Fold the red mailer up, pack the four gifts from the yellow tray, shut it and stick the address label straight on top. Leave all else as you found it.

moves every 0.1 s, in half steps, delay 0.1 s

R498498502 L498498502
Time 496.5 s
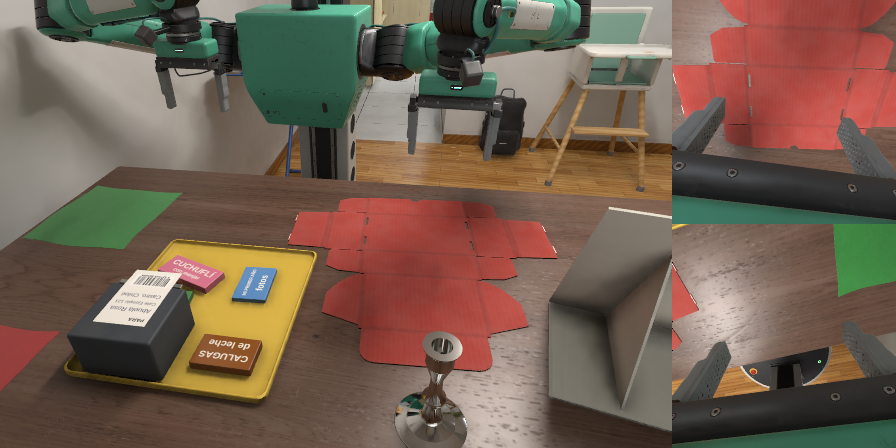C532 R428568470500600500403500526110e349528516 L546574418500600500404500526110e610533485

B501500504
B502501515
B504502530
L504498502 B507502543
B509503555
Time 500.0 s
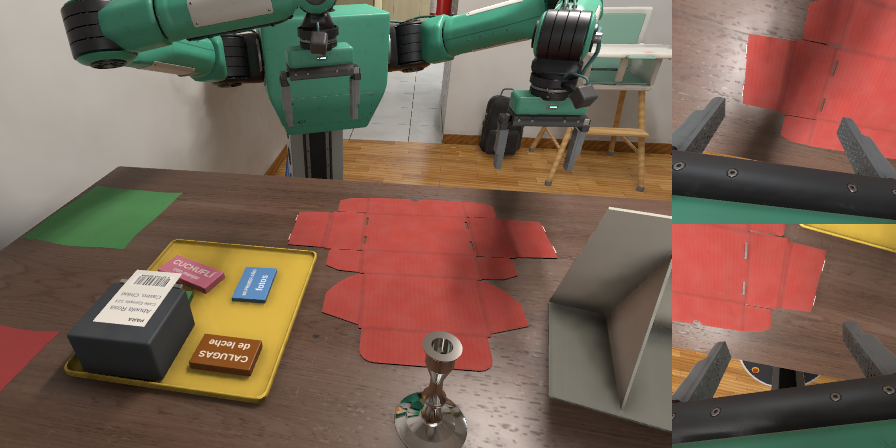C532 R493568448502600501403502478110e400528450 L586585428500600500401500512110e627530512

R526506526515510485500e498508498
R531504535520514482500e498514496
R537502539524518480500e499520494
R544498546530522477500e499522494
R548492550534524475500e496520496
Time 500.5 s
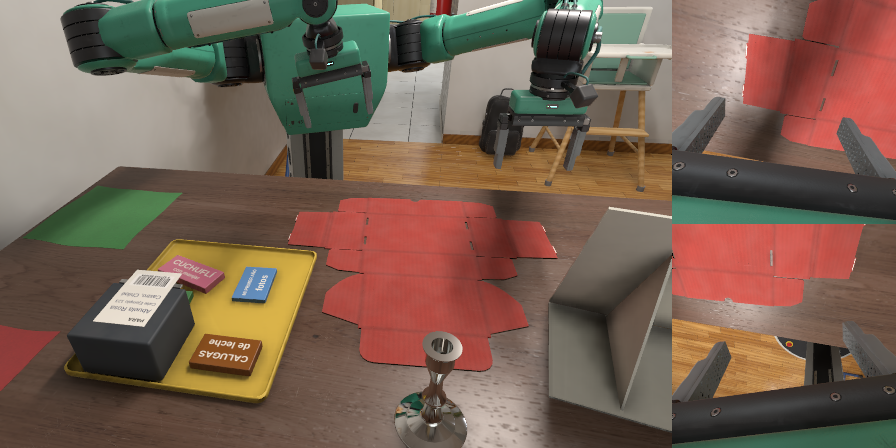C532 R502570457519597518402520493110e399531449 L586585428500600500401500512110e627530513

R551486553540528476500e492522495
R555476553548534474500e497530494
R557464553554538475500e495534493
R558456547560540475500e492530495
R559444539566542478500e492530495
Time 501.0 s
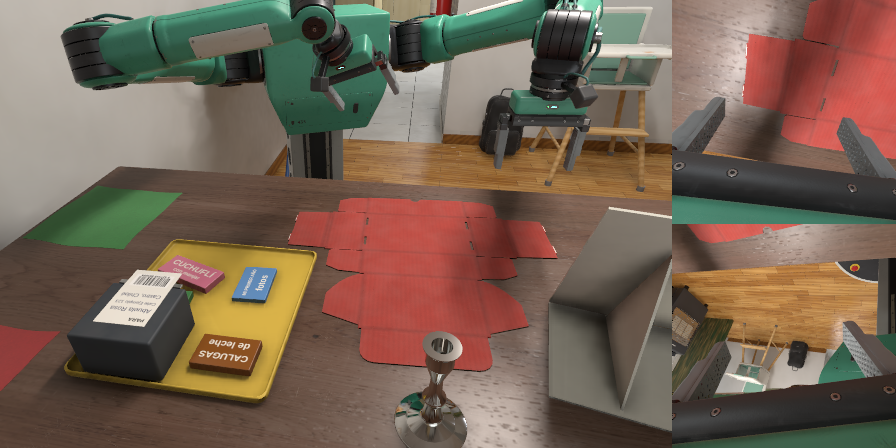C532 R517563471549574546414535536110e398537448 L586585428500600500401500512110e627530513

R558436527572546480500e492536495
R555428513580548483500e494540495
R549424496587548488500e490538497
R544424476593550490500e490542497
R538428453599550493500e490544497
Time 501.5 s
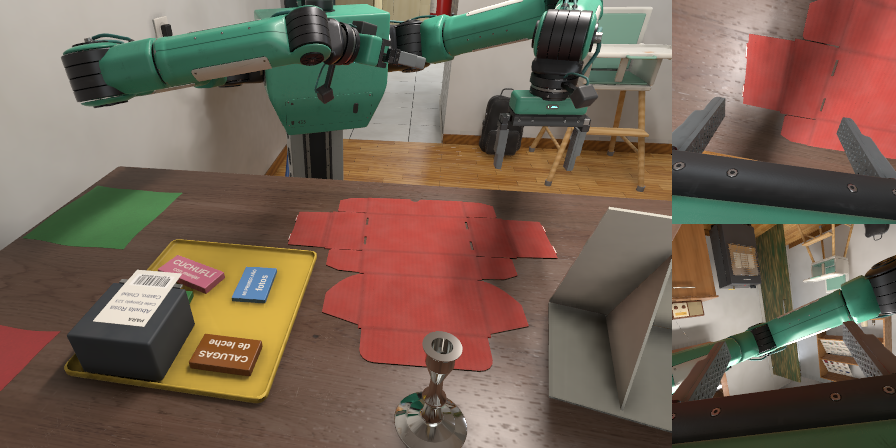C532 R532545474581525553445498584110e396544447 L586585428500600500401500512110e627530513

R530438434605550495500e488542499
R524454416611548498500e492540499
R517470401614546500500e494536499
R512490393620546503500
R506510388628546503500
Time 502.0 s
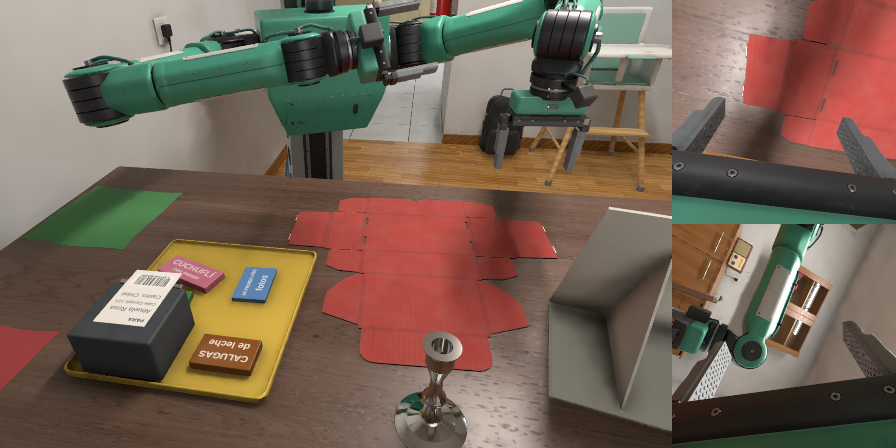C532 R540533452598486514481418554110e394553447 L586585428500600500401500512110e627530513

R502530390632544502500e509518495 Le498502496
R497546401630542502500
R493560419628542501500e519498494 Le498500496
R490572437624544501500e519490494
R484578456616546502500e521488494
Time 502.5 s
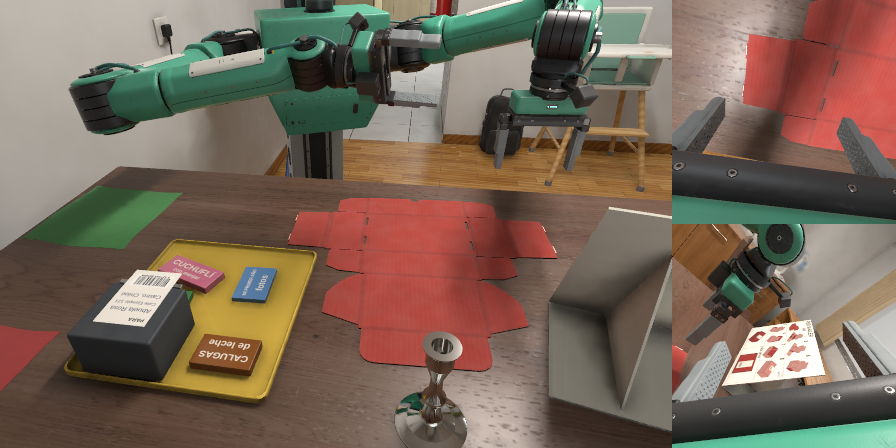C532 R540544426593505464483419443110e396556446 L586585428500600500401500512110e627530513

R478580474610548504500e521484494
R475578492602550505500e527480492
R467578507594552506500e523482494
R462578521587552510500e518484496
R457570530581552513500e522486496
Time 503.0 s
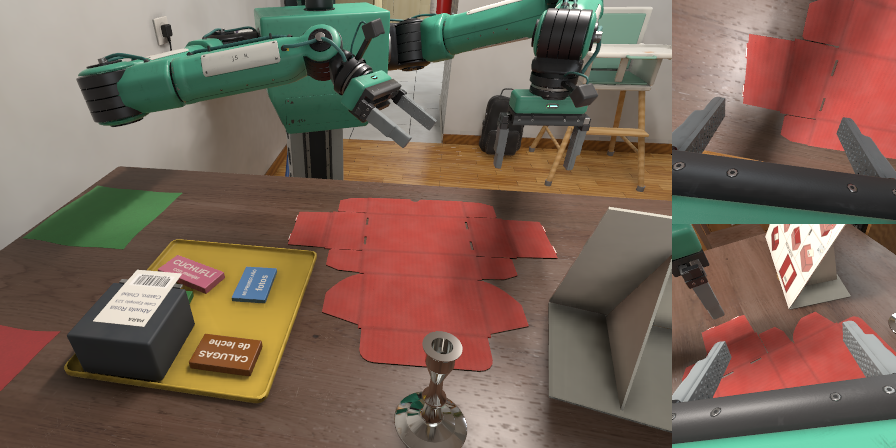C532 R533567422571553453447497415110e402552444 L586585428500600500401500512110e627529512

R454558538573552517500e522484496
R452550546564552520500e522484496
R451540550556548523500e522488496
R451530552548546522500e518486498
R451522550542542524500
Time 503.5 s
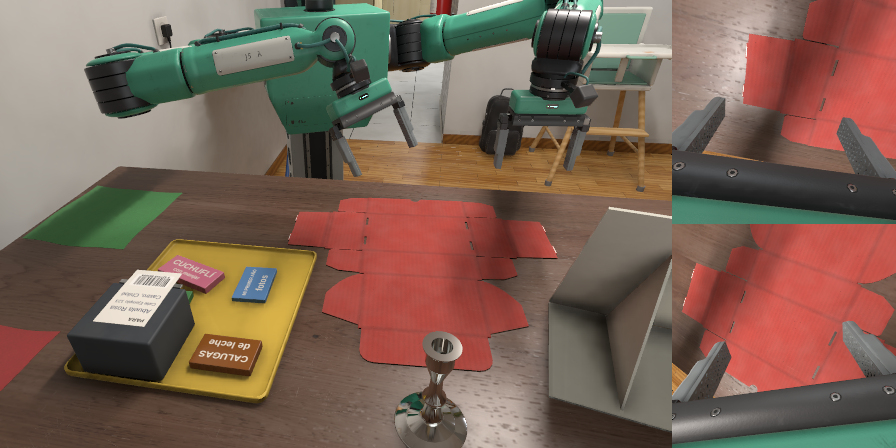C532 R520582433539588472412526460110e407548444 L586585428500600500401500512110e627530513

R454516548536538525500
R458510544530534523500
R462504541524530522500
R465500535520524520500
R471498530516520518500
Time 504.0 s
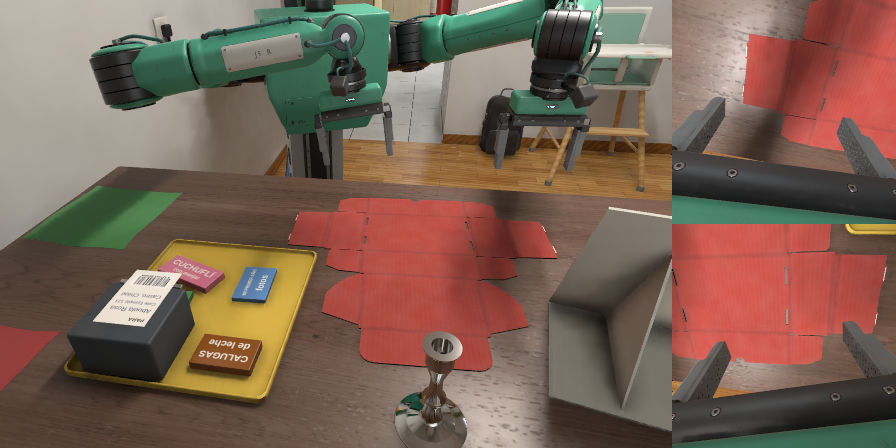C532 R509586445512599491401512499110e410544443 L586585428500600500401500512110e627530513

R476496524513516515500
R482496518509512511500
R487496511505508507500
R493496507502504504500
hold
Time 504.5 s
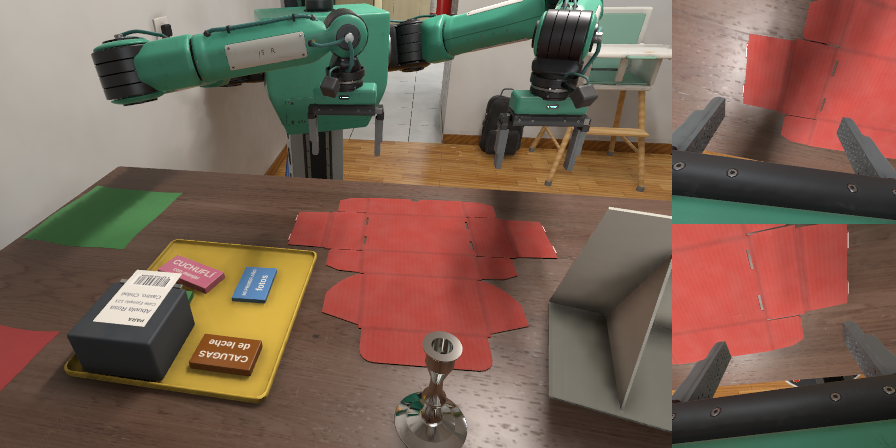C532 R503585450500600500401500512110e411543443 L586585428500600500401500512110e627530513

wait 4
R498498502
hold
hold
R493516511500500500460 L499516492500500500460
R488534521500500500460 L498534482500500500460
R488540521500500500460 L496540478500502500460
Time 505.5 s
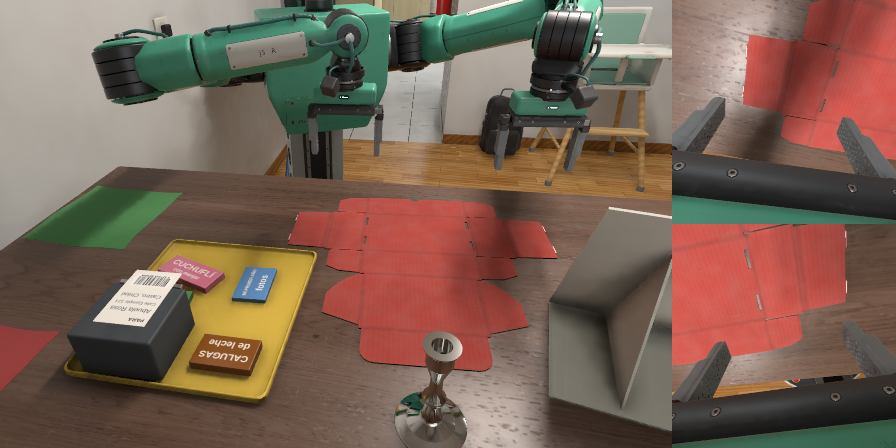C532 R503587451500600500401500512107e411543443 L586587427500600500401500512105e627530512

R488540521500500500460 L496538478498502500460
R488540523500500500460 L498538478498500500460
R488540525500500500460 L498538478500500500460
R488540523500500500473 L498540478500500500475e484516476
R488540521 L498540478
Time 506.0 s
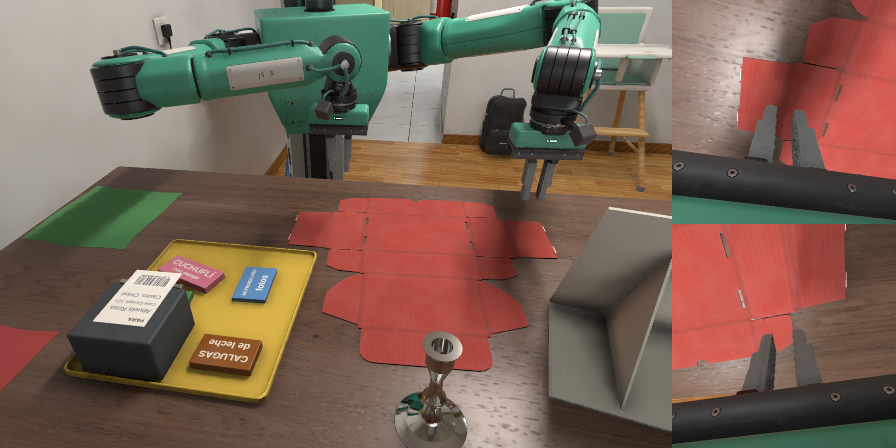C532 R500598457500600500401500512007e408549443 L586598420500600500401500512005e624536506

R486540523 L498538480
R488540523 L498538478
R488540523 L498538478
R488540523 L498540478
R488538523 L498540478
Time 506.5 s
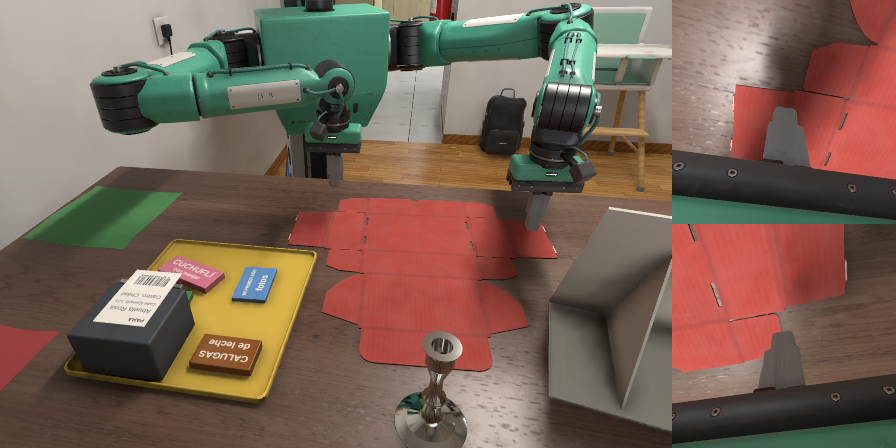C532 R497610463500600500401500512000e406556443 L586610414500600500401500512000e620542500

R490540521 L498540480
R493546515 L497544486e484522482
R497550510 L497546492e487522487
R499542506 L496540498498502500500e491524487
R500526504 L498526500e495514493
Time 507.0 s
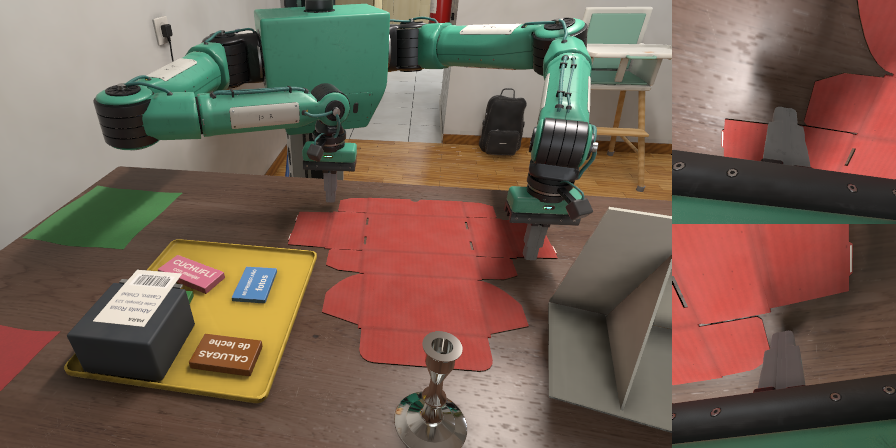C532 R495623467500600500401500512000e406563443 L585623409500600500401500512000e617548496

R500512502 L500512502
hold
hold
R502506496 L493502507
R507504491 L489500513
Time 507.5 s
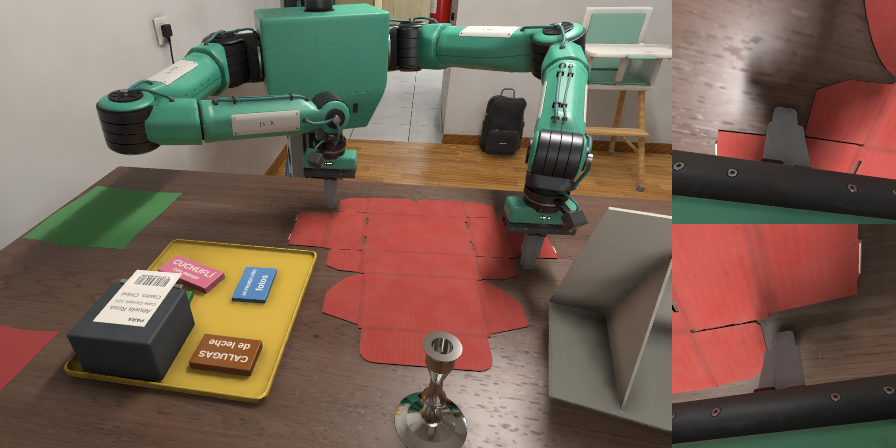C532 R495625467500600500401500512000e406565443 L585626408500600499401500513000e616549495

R511502485500502498500 L488500517
R512502483 L491500515
L493500511
R504500498 L497500508
R511500513 L505500516
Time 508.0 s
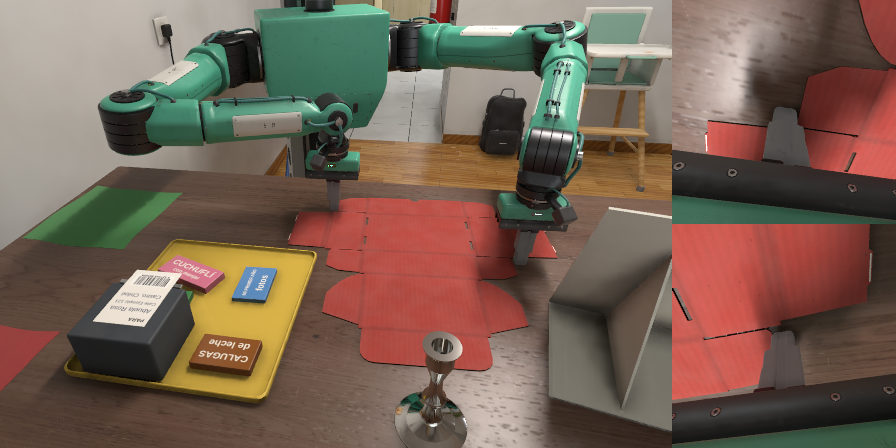C532 R497625464500600501401500513000e406565443 L583626411500600499401500513000e618549497

R520500528 L514500527
R524500540500502500500 L517500536502502500500
R524498540 L517500534
R518484526 L517500512
R513464511 L519500490
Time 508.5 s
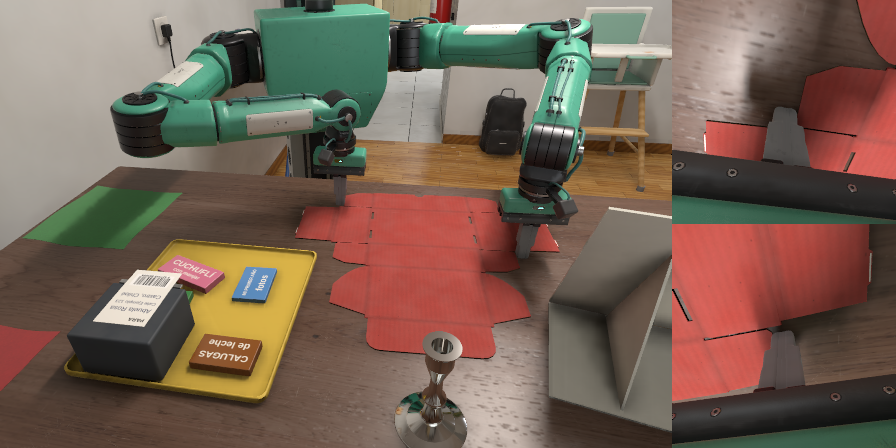C532 R501625471500600500401500514000e413566442 L586626417500600499401500514000e623548501

R512450499 L513500485500500500500
R513448493e510464497
R509466495e508476499
hold
hold
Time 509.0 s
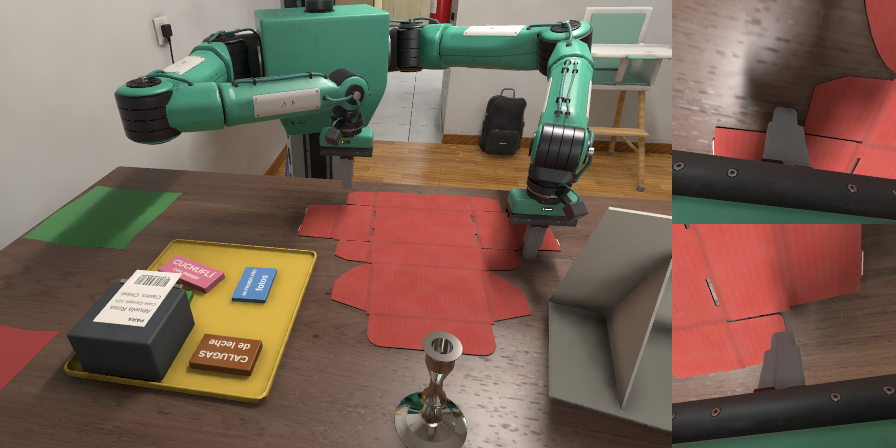C532 R505615471500600500401500514000e417559441 L589626415500600500401500514000e622549501

hold
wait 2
R530496475500500500540
R561494447500500500540
R572494436500500500540
R570496438498500500540
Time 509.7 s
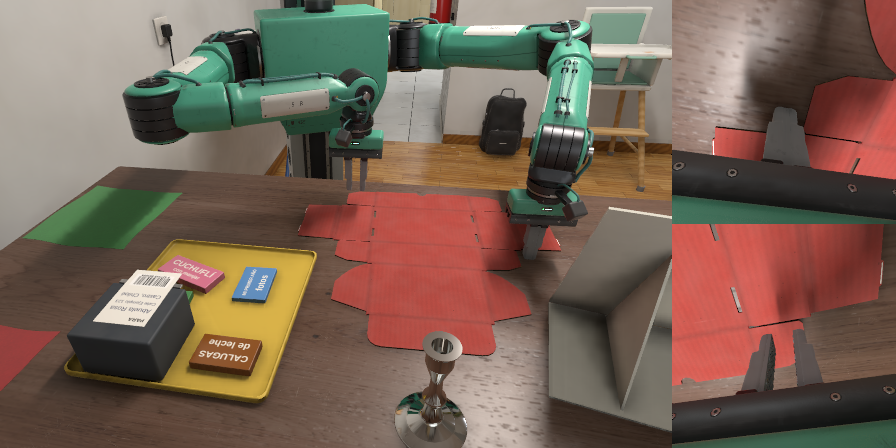C532 R511614465500600501401500514029e422559441 L589626415500600500401500514000e622549501

R570498438498500498540
R570504440498500498532
R569518444e564504504
R565532450
R543542466
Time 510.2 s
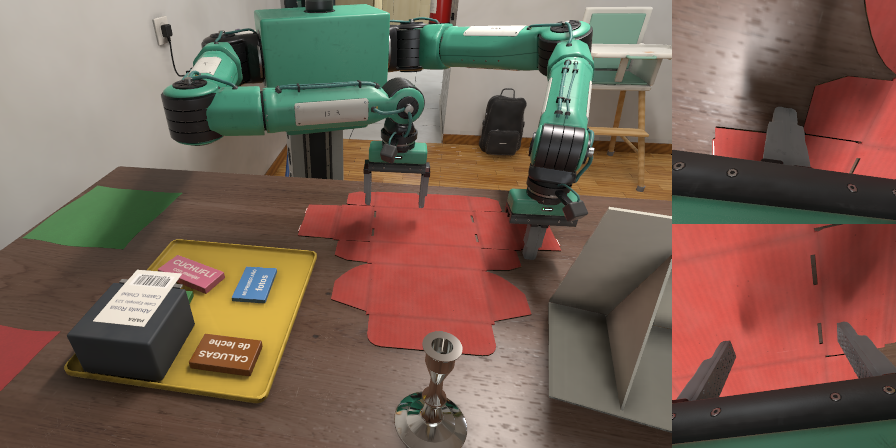C532 R531616449500600501401500514100e438560441 L589626415500600500401500514000e622549501

R519546486
R505538494
R500528500
R498518500
hold
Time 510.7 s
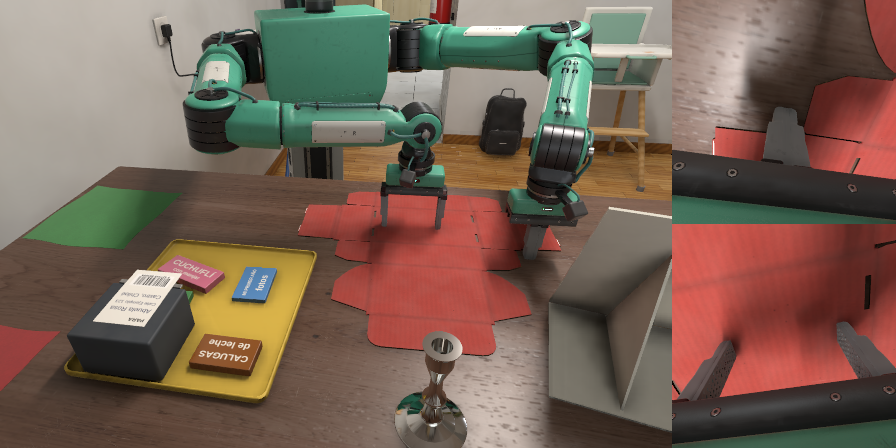C532 R537624444501600500401501514099e444565442 L589626415500600500401500514000e622549501

hold
L484500501e491498489
L472500499e487494487
L476500500
L488498499500502502500
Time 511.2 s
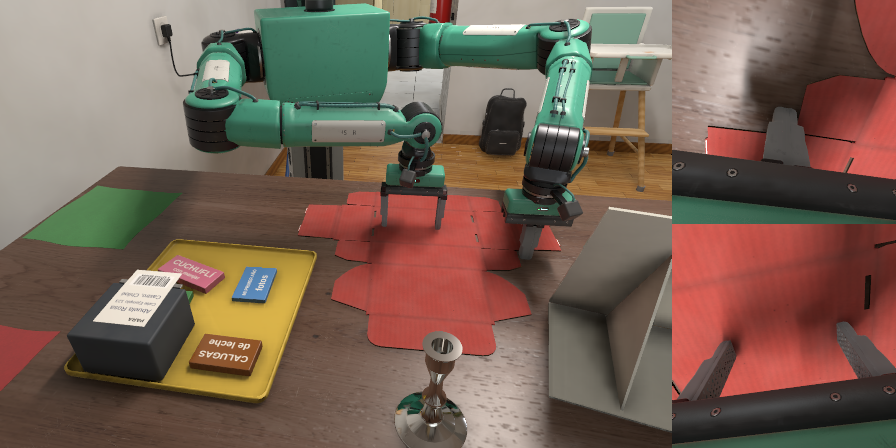C532 R537624444500600500401501514099e444565442 L586626415500600500401500514000e621548500

L492486499503502516500
L490472499503500530500
L486466501505500539500
L482470502505500539500
L476476502507500539500
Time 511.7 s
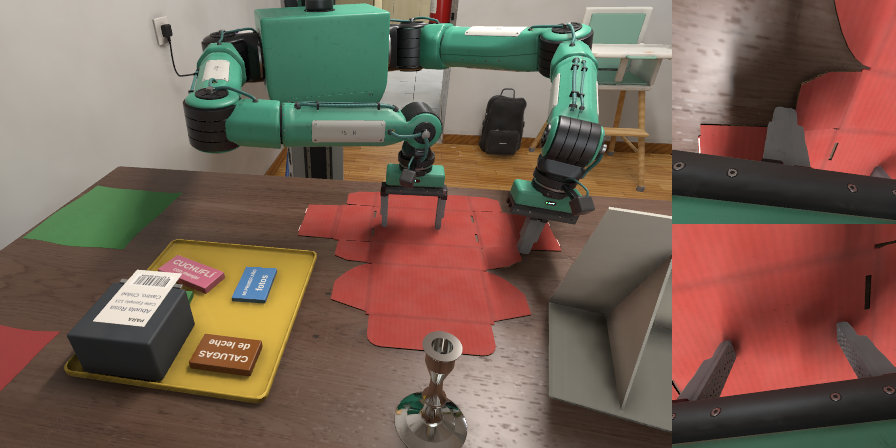C532 R537624444501600500401501514099e444565442 L585622416482598502403482514000e624551502

L470480503507500539500
L463484505505500537500e502526500
L459490504503502530500e498520498
L465490505502500520500
L467496505503500512500
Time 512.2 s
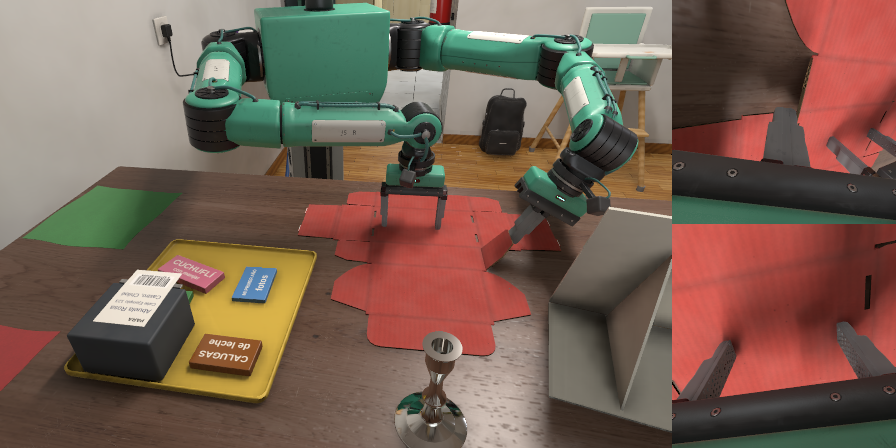C532 R537624444501600500401501514099e444564442 L578616416451587507414451513000e625557503

L461504507501500506500
L453512508
L449516507
L447520507
L447526507500500498500e487506487
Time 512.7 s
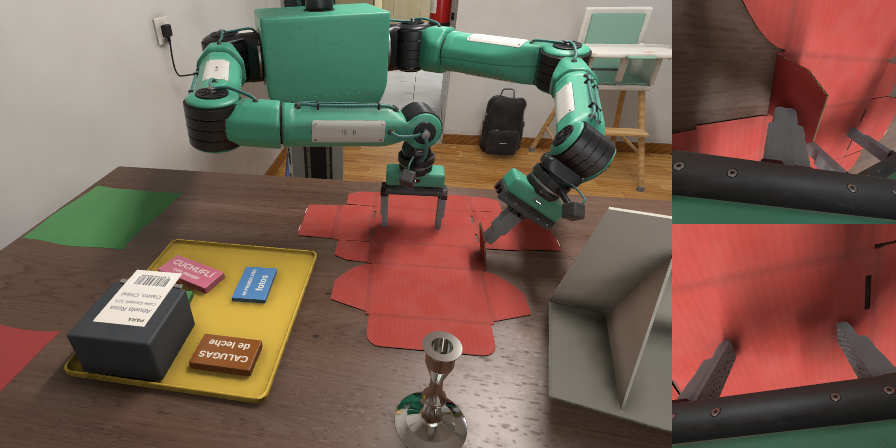C532 R537624444500600500401501514099e444564442 L567618418446584508417446512000e624560502

L449530509e487504487
L465518505498500498500e491504491
L492502501
L518484500499500494500
L544466500499500486500
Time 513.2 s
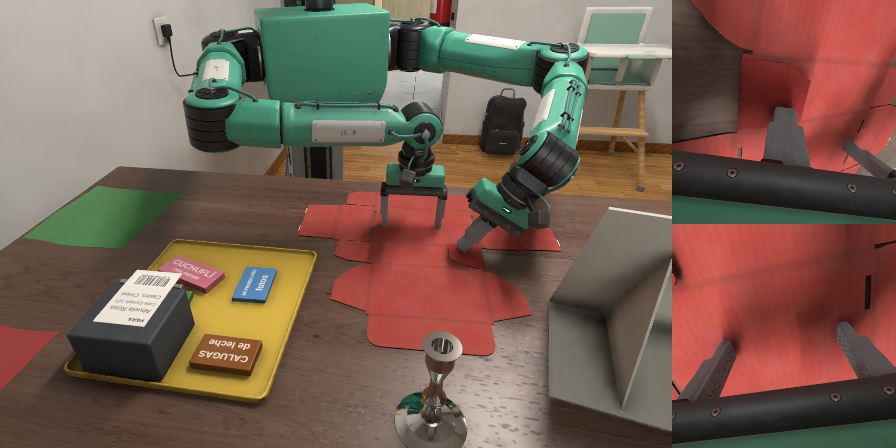C532 R537624444500600500401501514099e444564442 L557623419448585507416447513000e623560501

L554458505498500482500
L551466511498500482500
L545476518498500482500e513466517
L540482524498500480500
L538486527498500482500
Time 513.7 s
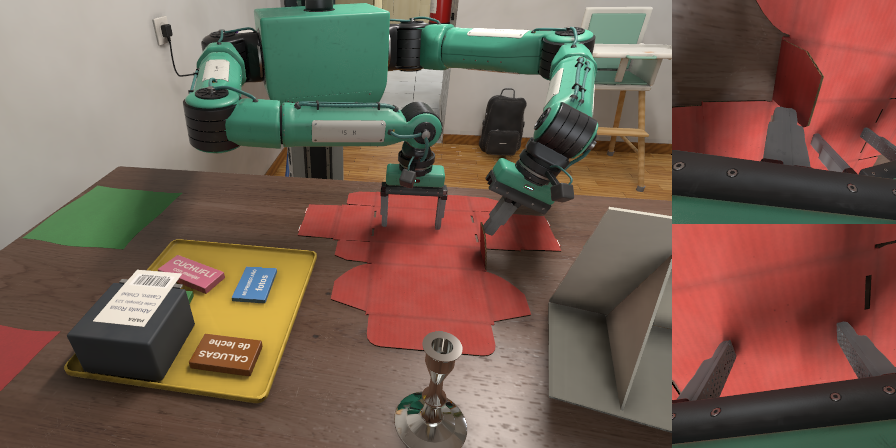C532 R537624444500600500401501514099e444565442 L570615422462592505409461514000e626552505

L537490531498500482500
L535496535497500484500
L531500537499500486500
L527504539499500488500
L523506538499500490500
